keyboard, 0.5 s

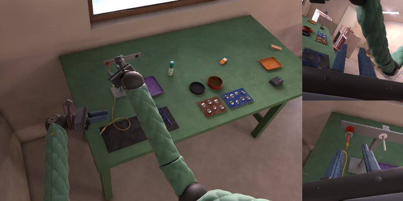R -92 857 839, -42 50 76, 72 -33 61, 37. L -113 893 615, 97 -19 16, 9 -32 -94, 24. Camera 1100, 7 78 62, 100 -9 0

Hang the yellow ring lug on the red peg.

R> d28 r34 s51
